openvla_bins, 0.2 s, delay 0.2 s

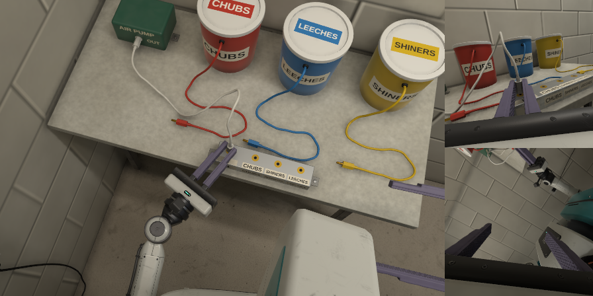R 274 130 709, -97 -21 15, -20 98 5, 128. L 14 4 1071, 63 -73 25, 77 60 -21, 16. Base. Camera 1065, 0 -35 -94

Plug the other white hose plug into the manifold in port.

128 128 128 128 128 128 255 127 129 130 128 136 136 0 128 128 128
